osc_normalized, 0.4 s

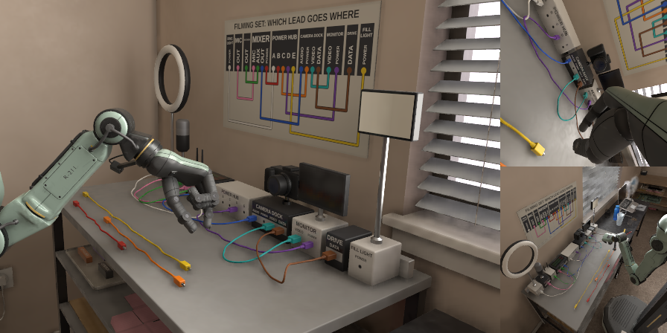R 513 -179 900, 13 -50 -86, 99 15 7, 5, tips 19 39 149, 21 74 151, 8 52 90, -13 49 80. Base. Camera 209 -1006 1217, 44 87 -22, 89 -45 3

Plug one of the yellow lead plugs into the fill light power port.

[-0.195, 0.107, 0.028, -0.080, -0.022, 0.122, 0.90, 0.000, 0.000, 0.000, 0.000, 0.000, 0.000, 0.000, 0.000, 0.000, 0.000, 0.000, 0.000, 0.000, 0.000, 0.000]
